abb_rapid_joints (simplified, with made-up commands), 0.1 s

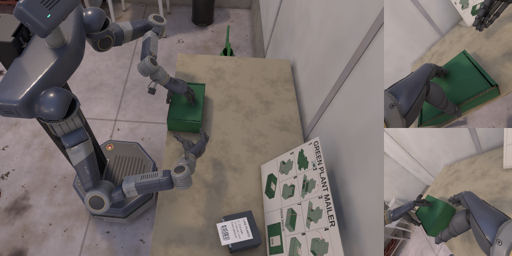R joints 53 47 -63 79 105 -76 17, 484 -98 143, -46 83 -31, 89 42 -19, 96, tips 15 -11 123, 21 103 125, 4 104 125, -12 105 122, -28 102 104. L joints 43 71 -98 126 28 -88 81, 424 102 94, 9 0 -100, -100 1 -9, 96, tips 15 12 123, 21 -105 125, 4 -102 126, -13 -107 122, -28 -103 103. Torso joints 532. Base. Camera 536 -718 1119, -4 55 -83, 100 9 1
T_ROB_R: MoveAbsJ [52.5,47.0,-62.8,79.5,105.4,-75.5,17.0], v10, fine, tool0;
T_ROB_R: g_MoveTo 96.0;
T_ROB_R: Set_thumb [14.8,-10.8,123.4];
T_ROB_R: Set_index [20.7,103.1,125.1];
T_ROB_R: Set_middle [3.9,104.0,125.2];
T_ROB_R: Set_ring [-12.3,104.9,121.8];
T_ROB_R: Set_little [-27.7,102.0,103.6];
T_ROB_L: MoveAbsJ [43.0,71.2,-98.0,125.7,28.1,-88.2,81.4], v10, fine, tool0;
T_ROB_L: g_MoveTo 96.0;
T_ROB_L: Set_thumb [15.2,12.1,122.9];
T_ROB_L: Set_index [21.0,-104.5,124.6];
T_ROB_L: Set_middle [3.5,-101.7,125.9];
T_ROB_L: Set_ring [-12.9,-106.7,121.6];
T_ROB_L: Set_little [-27.8,-103.3,102.8];
Set_torso [532.1];
Set_base [0.0,0.0,0.0];

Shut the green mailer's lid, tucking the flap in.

T_ROB_R: MoveAbsJ [52.3,47.3,-62.7,79.1,105.6,-75.5,17.0], v20, fine, tool0;
T_ROB_R: Set_thumb [14.9,-10.8,123.5];
T_ROB_R: Set_index [20.7,104.1,125.0];
T_ROB_R: Set_middle [3.9,104.2,125.2];
T_ROB_R: Set_ring [-12.2,105.3,121.6];
T_ROB_R: Set_little [-28.4,102.9,103.2];
T_ROB_L: MoveAbsJ [43.7,70.2,-101.1,123.8,24.2,-85.1,82.0], v150, fine, tool0;
T_ROB_L: Set_thumb [15.2,12.2,122.8];
T_ROB_L: Set_index [21.0,-105.7,124.5];
T_ROB_L: Set_middle [4.5,-96.6,127.7];
T_ROB_L: Set_ring [-12.8,-106.6,121.3];
T_ROB_L: Set_little [-28.1,-104.7,102.4];
Set_torso [530.9];
